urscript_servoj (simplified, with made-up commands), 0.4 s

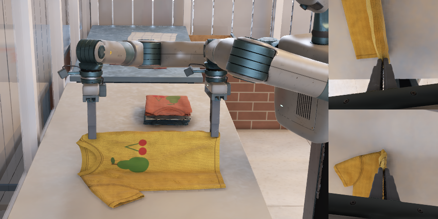R joints 89 29 -73 71 -94 99 -118, 745 -205 129, 4 10 -99, -35 -93 -11, 4. L joints 110 2 -94 118 106 -85 92, 389 -69 127, 4 11 -99, -36 -93 -11, 4. Torso joints 591. Base. Camera 1246 1284 792, -42 -84 -35, -90 44 2
right: servoj([1.5504, 0.5013, -1.2806, 1.2324, -1.6409, 1.7301, -2.0551])
right: rq_move(247)
left: servoj([1.9135, 0.0353, -1.6467, 2.0539, 1.8503, -1.4748, 1.6100])
left: rq_move(248)
set_torso([0.591])
set_base([0.000, 0.000, 0.0000])

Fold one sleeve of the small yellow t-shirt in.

right: servoj([1.4747, 0.6217, -1.2476, 1.3407, -1.6285, 1.6467, -2.0747])
right: rq_move(251)
left: servoj([1.8953, -0.1016, -1.6957, 1.9855, 1.8206, -1.4823, 1.6659])
